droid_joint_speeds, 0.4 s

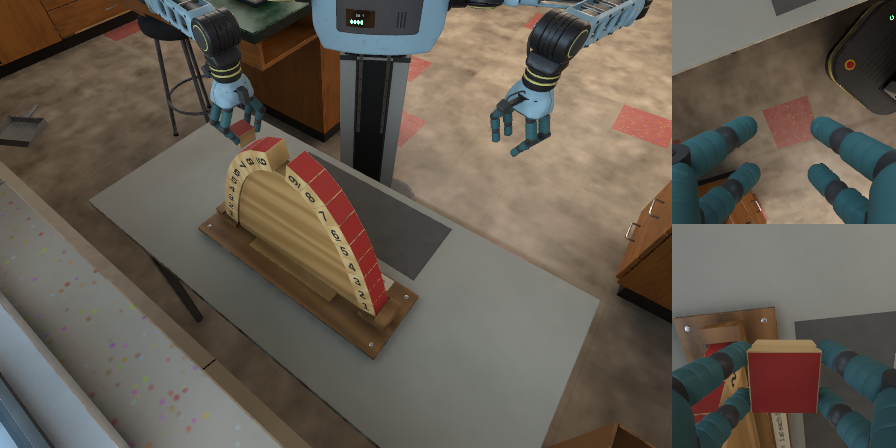R joints 108 79 -106 128 -86 89 87, 372 -289 958, 0 0 -100, -79 61 0, 40, tips 18 -28 131, 19 28 131, -19 28 131, -19 -28 131. L joints 108 79 -102 125 -84 92 -96, 382 300 979, 0 0 -100, -79 -61 0, 34, tips 18 25 131, 19 -25 131, -19 -25 131, -19 25 131. Torso joints 677. Base. Camera 1054 1 1520, -61 -7 -79, -10 99 -1

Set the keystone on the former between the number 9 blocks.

[0.00, 0.00, 0.00, 0.00, 0.00, 0.00, 0.00, 0.77, 0.000, 0.000, 0.000, 0.000, 0.000, 0.000, 0.000, 0.000, 0.000, 0.000, 0.000, 0.000, 0.00, 0.00, 0.00, 0.00, 0.00, 0.00, 0.00, 0.69, 0.000, 0.000, 0.000, 0.000, 0.000, 0.000, 0.000, 0.000, 0.000, 0.000, 0.000, 0.000, 0.000, -0.066, -0.068, 0.430]
